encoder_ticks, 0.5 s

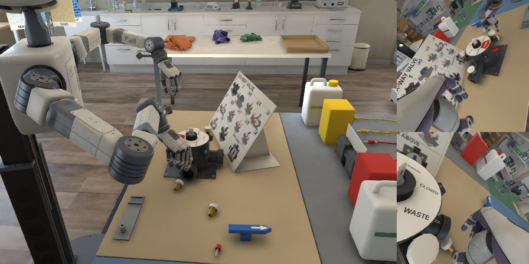R joints 64 41 -86 124 35 -111 108, 456 -188 908, -8 -10 -99, 82 -57 -1, 27, tips 15 17 125, 15 76 125, 7 43 75, -10 40 66, -21 39 60. L joints 100 72 -104 117 100 -49 -15, 482 242 1023, 0 0 -100, -57 82 0, 35, tips 15 -22 124, 23 -71 125, 7 -72 125, -10 -40 66, -21 -40 59. Torso joints 728. Base. Camera 358 -1137 1552, 16 87 -47, 98 -19 -2
2775,2518,1074,3455,2445,787,3274,27,15,17,125,15,76,125,7,43,75,-10,40,66,-21,39,60,3188,2870,868,3375,3184,1490,1880,35,15,-22,124,23,-71,125,7,-72,125,-10,-40,66,-21,-40,59,728,0,0,2048

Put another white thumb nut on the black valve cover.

2746,2509,1059,3421,2420,794,3301,28,15,17,125,14,76,125,7,43,75,-10,41,66,-21,39,59,3188,2870,868,3375,3184,1491,1880,35,15,-22,124,24,-72,126,7,-72,125,-10,-40,66,-21,-40,59,728,0,0,2048
